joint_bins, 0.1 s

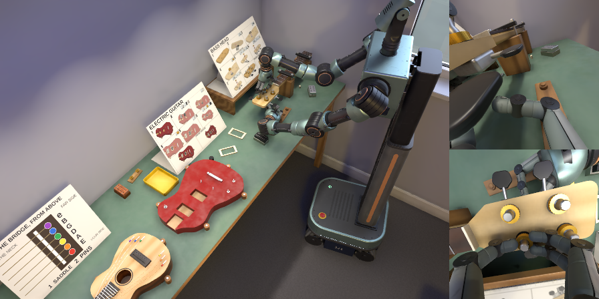R joints 43 -14 66 -11 -110 -60, 614 -122 144, 0 0 -100, 41 91 0, 15, tips 0 -18 129, 12 15 130, -12 15 130. L joints 33 -12 33 71 -78 -44, 528 -117 53, -5 -98 -21, -92 13 -37, 55, tips 0 -28 107, 12 -99 132, -12 -100 131. Torso joints 755. Base. Camera 140 1462 1497, 29 -60 -74, -93 -37 -6

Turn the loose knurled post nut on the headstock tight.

128 128 128 128 129 166 2 128 128 128 128 128 128 128 128 128 128 128 128 128 128 128 114 128 128 128 128 128 128 128 128 128 128 128 128 128
